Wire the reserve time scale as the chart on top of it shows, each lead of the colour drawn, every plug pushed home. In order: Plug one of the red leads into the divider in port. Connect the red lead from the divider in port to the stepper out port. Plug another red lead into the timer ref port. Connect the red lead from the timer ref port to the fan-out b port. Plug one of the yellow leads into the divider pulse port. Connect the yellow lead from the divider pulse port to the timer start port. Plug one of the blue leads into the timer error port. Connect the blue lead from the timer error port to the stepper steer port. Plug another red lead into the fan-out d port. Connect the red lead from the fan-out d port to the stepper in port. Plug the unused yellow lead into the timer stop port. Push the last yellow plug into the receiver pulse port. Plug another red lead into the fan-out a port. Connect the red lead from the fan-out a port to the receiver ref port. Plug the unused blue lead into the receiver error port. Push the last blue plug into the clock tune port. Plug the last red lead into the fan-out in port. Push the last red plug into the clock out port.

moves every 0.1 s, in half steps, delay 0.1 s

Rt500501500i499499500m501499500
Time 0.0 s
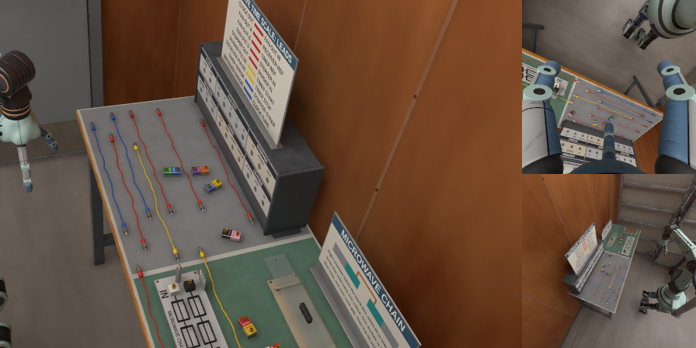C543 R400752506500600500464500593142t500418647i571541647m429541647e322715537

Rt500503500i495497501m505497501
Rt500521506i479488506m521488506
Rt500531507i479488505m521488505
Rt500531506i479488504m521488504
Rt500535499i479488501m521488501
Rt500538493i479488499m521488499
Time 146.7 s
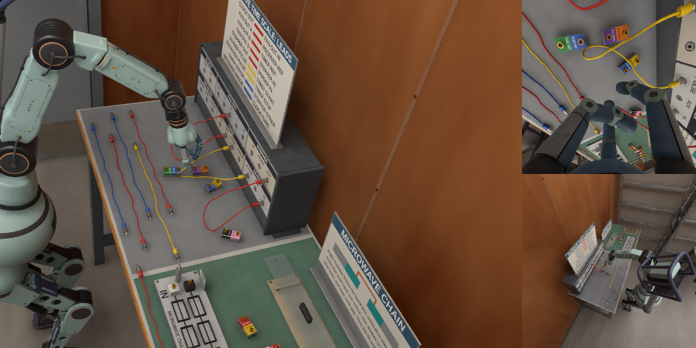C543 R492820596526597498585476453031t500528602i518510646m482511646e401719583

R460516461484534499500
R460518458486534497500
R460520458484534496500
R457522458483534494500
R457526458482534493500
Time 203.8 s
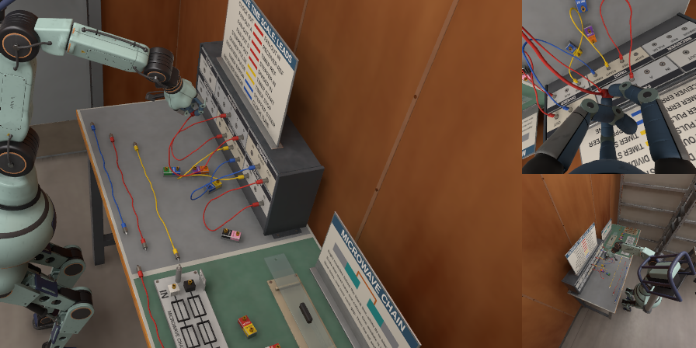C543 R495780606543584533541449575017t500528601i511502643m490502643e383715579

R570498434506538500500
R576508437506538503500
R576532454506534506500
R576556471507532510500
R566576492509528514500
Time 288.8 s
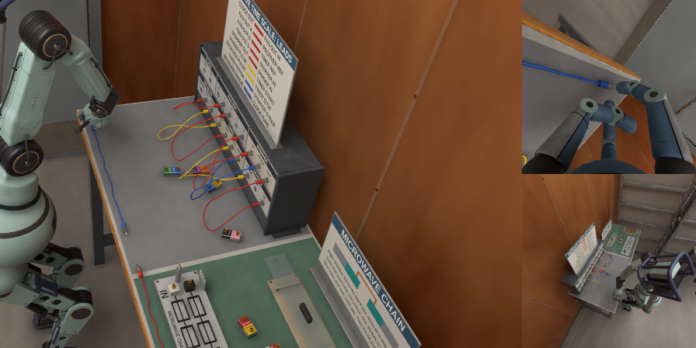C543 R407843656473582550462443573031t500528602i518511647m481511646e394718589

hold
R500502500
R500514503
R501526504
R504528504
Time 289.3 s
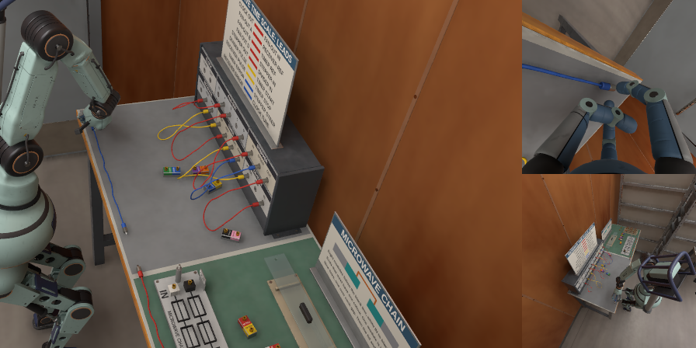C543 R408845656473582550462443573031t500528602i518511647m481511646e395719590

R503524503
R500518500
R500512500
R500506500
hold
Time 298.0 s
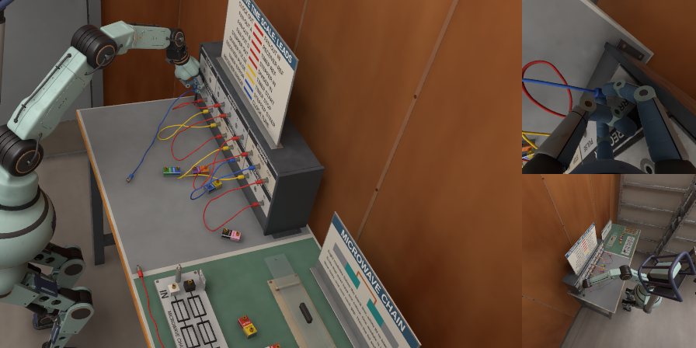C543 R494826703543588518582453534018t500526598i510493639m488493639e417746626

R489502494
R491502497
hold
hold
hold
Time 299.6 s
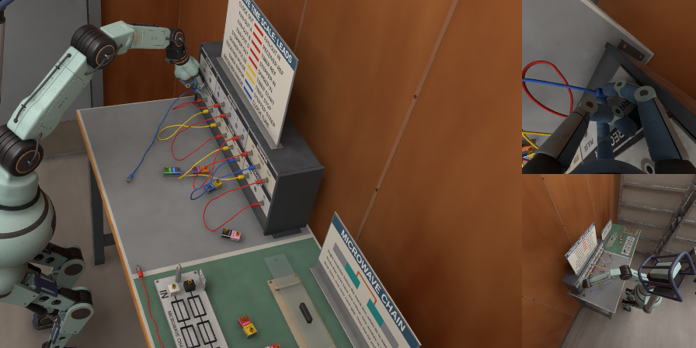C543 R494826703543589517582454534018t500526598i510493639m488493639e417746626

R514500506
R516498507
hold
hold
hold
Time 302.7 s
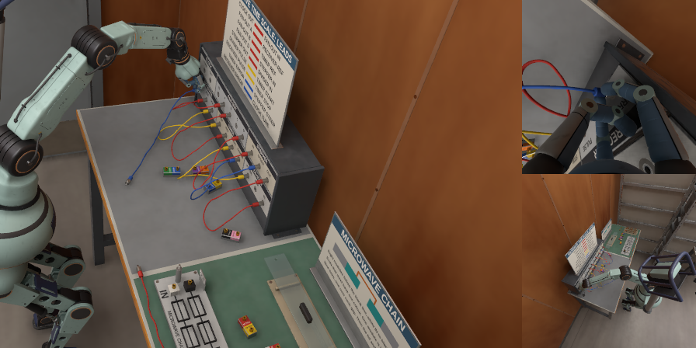C543 R494826703543589517582453534020t500526598i510491639m488491639e417747627

Rt500500494
R518498507t500499495
R518496507t500499500
R518498507
hold
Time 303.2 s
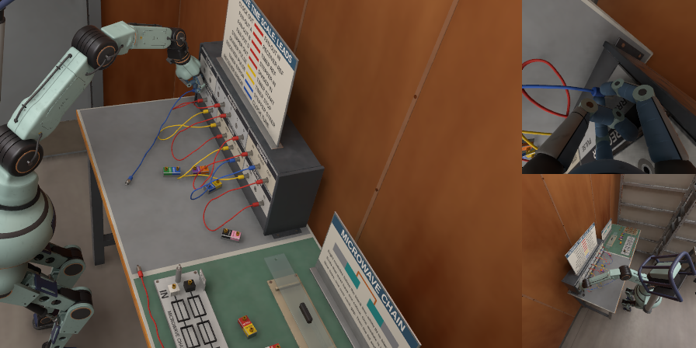C543 R495826703543589517582454534022t500526594i510489638m489489638e418747627

hold
R516496507
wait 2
R504496501
R493496496
R489496494
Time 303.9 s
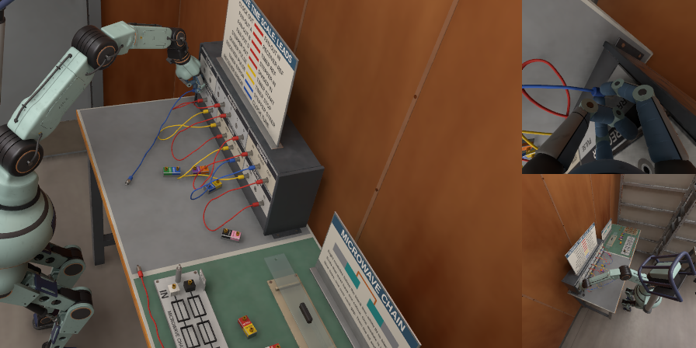C543 R495826703543589517582454534020t500526595i510490639m489490639e417746626

R489496494
R493496496
hold
hold
Rt500502507i501503499m498504499
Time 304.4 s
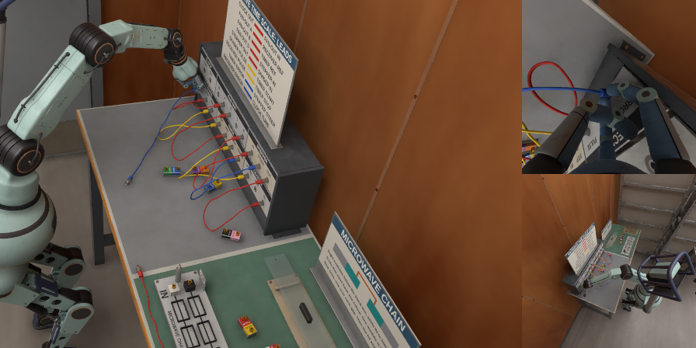C543 R492826702543588518582453534015t500526595i510499642m489499642e416744625

Rt500502508i508505499m492505499
Ri509505499m491505499
Rt500501500i510506501m490506501
Rt500500498i507507504m494507504
Ri502506505m499505505
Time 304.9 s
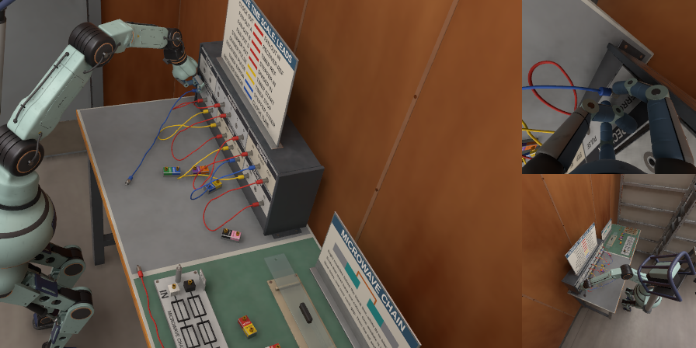C543 R492826702544588518582453534030t500528602i519505641m480505641e415743625

Ri499504504m502503504
Rt500500501m503501502
Ri498500501
Rt500500502
hold
Ri499500500
R499498501
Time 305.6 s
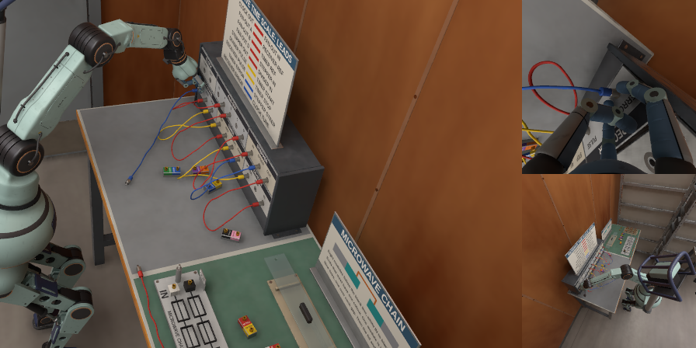C543 R492826702544588518582453534031t500528602i519510646m481510646e415743625

R493484499
R486466494501500501500
R476448487506508503500
R469436483509516503500
R464432473511524506500
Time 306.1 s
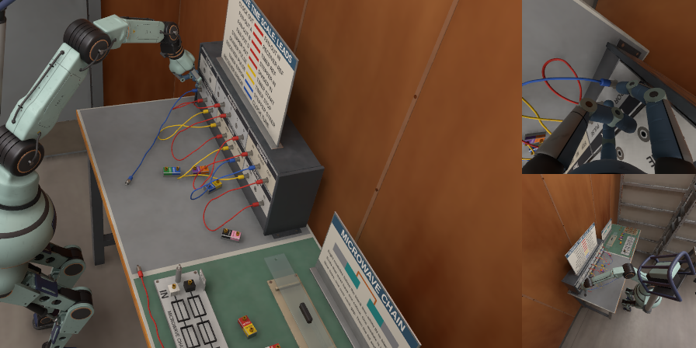C543 R488817700544588519583453529031t500528602i518510646m481510646e413739622

R464436462514532508500
R467450448511534508500
R473464437509534508500
R477474429507536510500
R481482428506536511500
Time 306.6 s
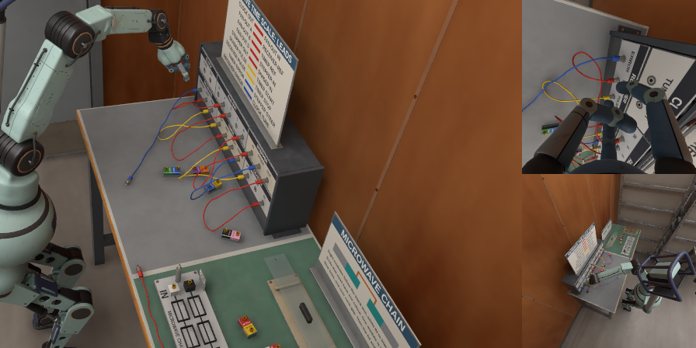C543 R479803687543589516590457498031t500528602i518510646m482510646e404728610

R482486429504536510500
R484488428504536507500
R484490431504536507500
R485492429504536507500
R487494431503536506500
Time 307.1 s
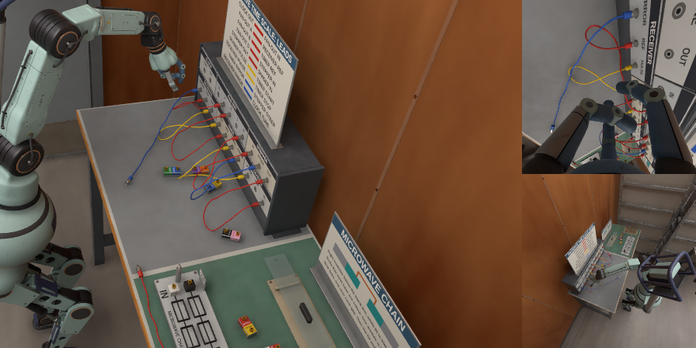C543 R474800667540591507587465465031t500528602i518510646m482510646e398721598

R485496432503536506500
R485498432503538506500
R485500432503538506500
R484502434500536506500
R482506432500536506500
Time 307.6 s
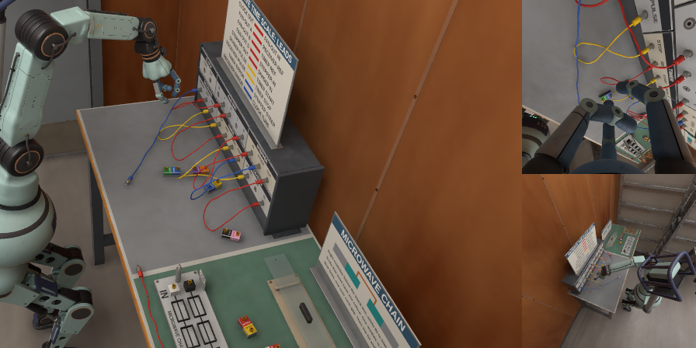C543 R469800648536593497571471436031t500528602i518510646m482510646e392718588

R481510437500536506500
R481512437499538504500
R481516439497538503500
R480520441496536504500
R478524442497536506500
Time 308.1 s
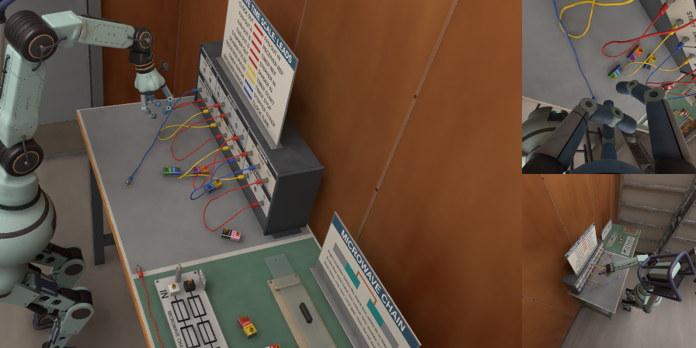C543 R464803630529594485545473415031t500528602i518510646m482510646e387716582

R477530444494536506500
R475536448492536506500
R476540454490536507500
R477544458489534509500
R477548461486532509500
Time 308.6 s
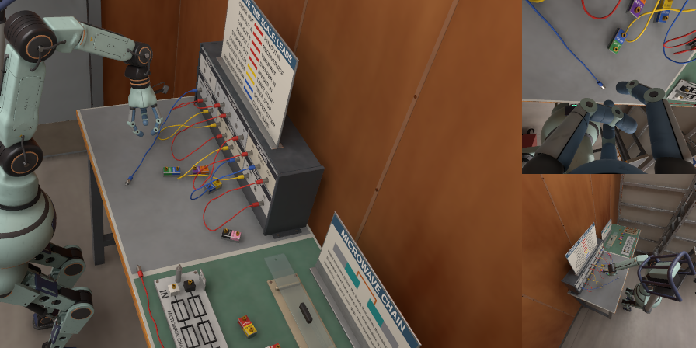C543 R457812616517594472516469406031t500528602i518510646m482510646e387716582

R478552462486534509500
R480556466483534509500
R483558472483532509500
R487560476482530507500
R490564479479528507500
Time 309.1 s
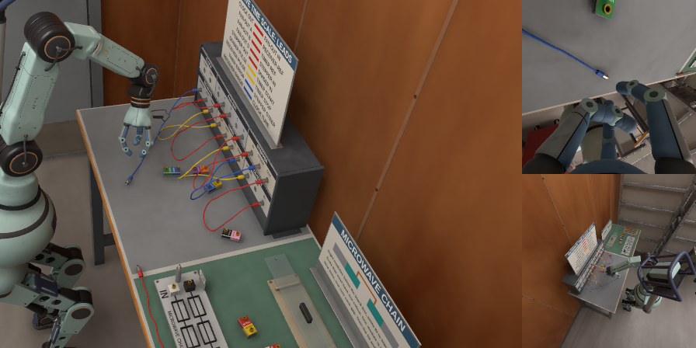C543 R451827606498590456490456411031t500528602i518510646m482510646e396719589

R493566485479528507500
R496562493484522504500
R497550497490512502500
R499528499496506501500
R499508499
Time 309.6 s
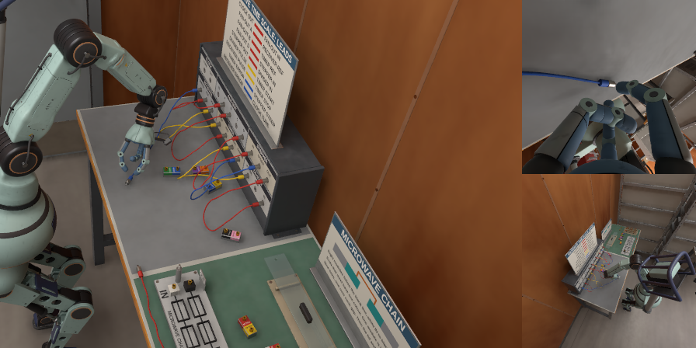C543 R449843603484582445476443422031t500528602i518510646m482510646e411728600

hold
R500500500
R500502500500498500500
R499514499500496500500
R497526497500494500500
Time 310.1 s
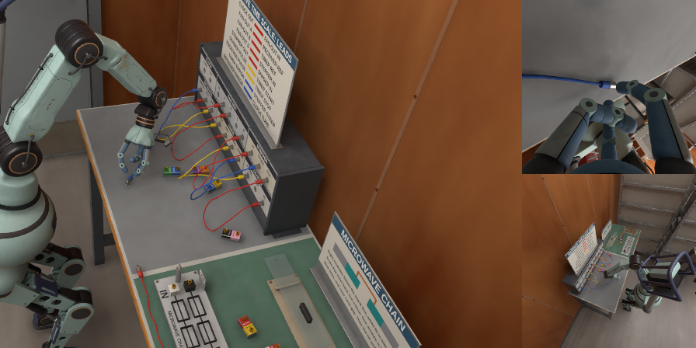C543 R449843603484582445477443421031t500528602i518510646m482510646e412728601

R496528499500494500500
R497522500500496500500
R500516500
R500512500
hold
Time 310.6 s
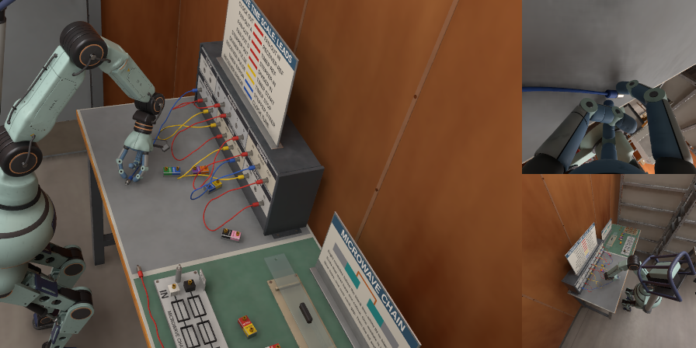C543 R448850602485582444480442421031t500528602i518510646m482510646e415731603

R500502500
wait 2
R500498500m501501501
Rm500501501
R501498499
hold
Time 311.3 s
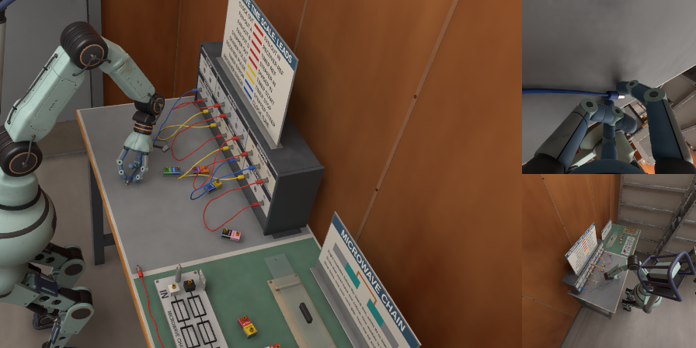C543 R448850602486582444480443421031t500528602i518510646m482511647e415731603

hold
hold
Ri491496500m508495499
Ri482490490m518490490
Ri482490490m518490490
Ri483490489m517490489
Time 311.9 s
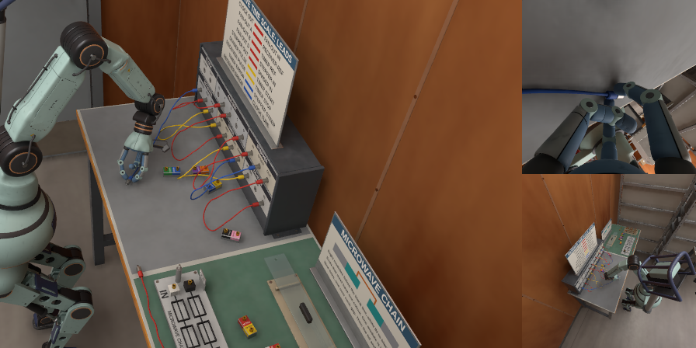C543 R448850602486582444480443421021t500528602i512506645m488507645e415731603

Ri481494488m518493488
Ri480497488m519496488
Rt500500499i481498489
Rt500500498m519498489
hold
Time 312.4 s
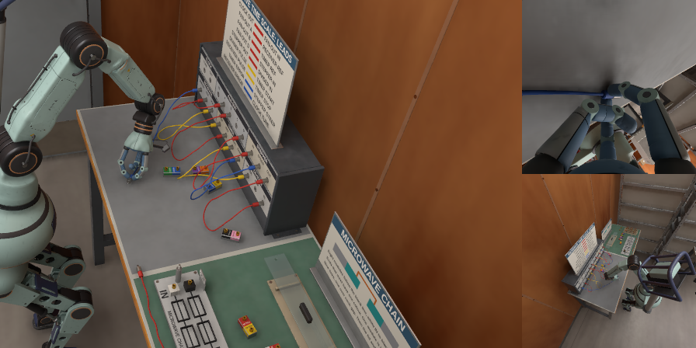C543 R448850602486582444480443421017t500528602i510501642m489502642e415731603

hold
hold
R500488503501498499500
R501474504503494500500
R501458507508484500500
R503448514514476500500
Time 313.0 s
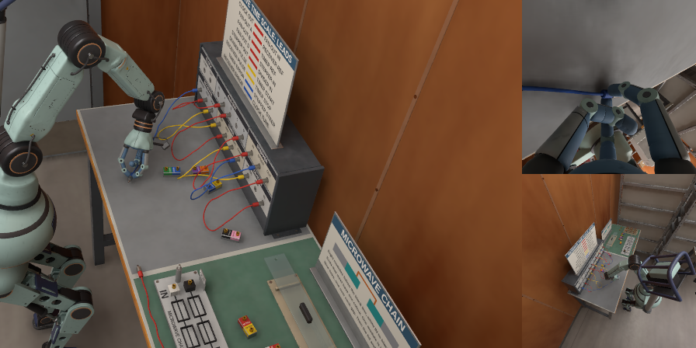C543 R448847603487583445481444420017t500528600i510501642m489502642e413729602

R503444523517470500500
R507444530517468500500
R510448535516466498500
R510454541514464500500
R512458545513464498500
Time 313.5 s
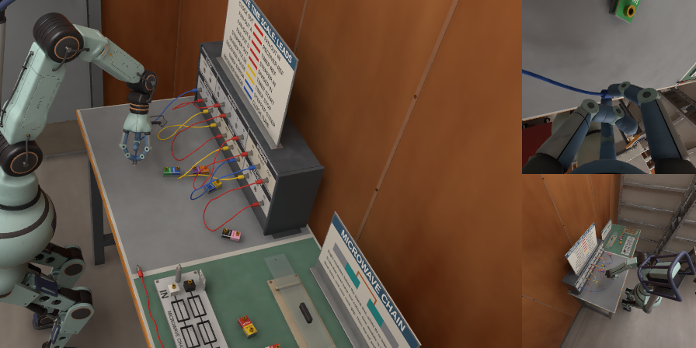C543 R451833609502590456504456410017t500528600i510501642m489502642e400721593

R513462547511464500500
R515464548511464500500
R516466552510462498500
R515470554508464500500
R516472555507462501500
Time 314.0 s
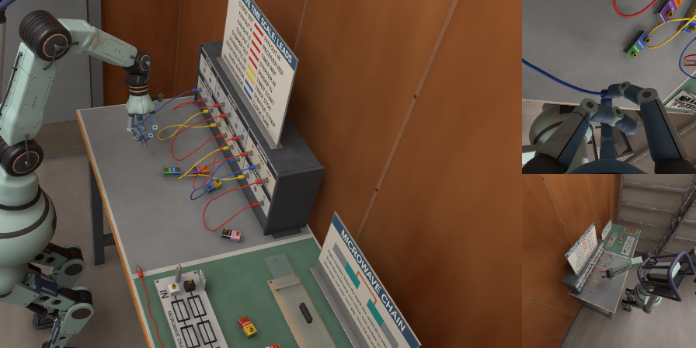C543 R455822623516594469536465413017t500528600i510501642m489502642e394718589

R516474555506462500500
R515474556506462497500
R518476559504462499500
R518478559504462499500
R518480559503462497500
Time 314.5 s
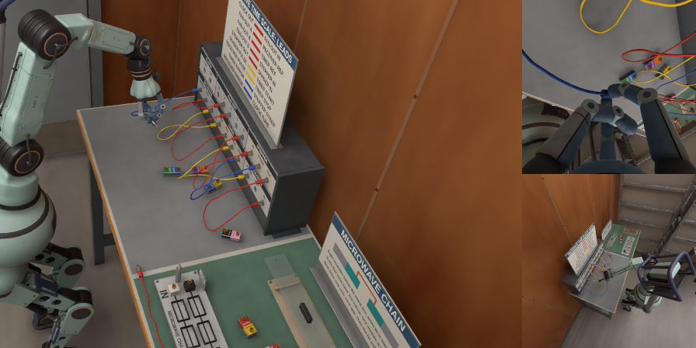C543 R460815639525595481564469430017t500528600i510501642m489502642e394718591

R516478561503462497500
R519478563503462497500
R519480563501462496500
R519480563500462494500
R519480563500462494500
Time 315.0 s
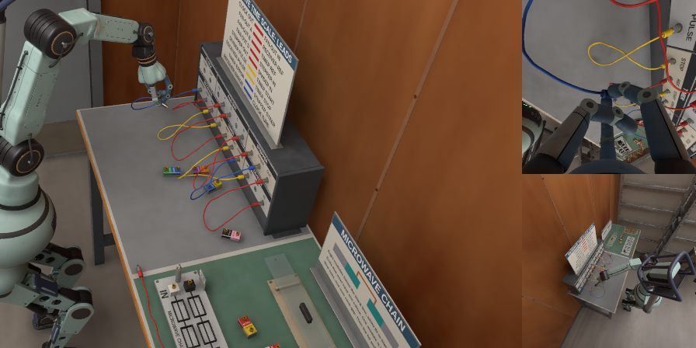C543 R465809656532594493584468457017t500528600i510501642m489502642e396720595

R520480565500462494500
R522480566501464493500
R523480565500464492500
R523482565498462490500
R523484568498462490500
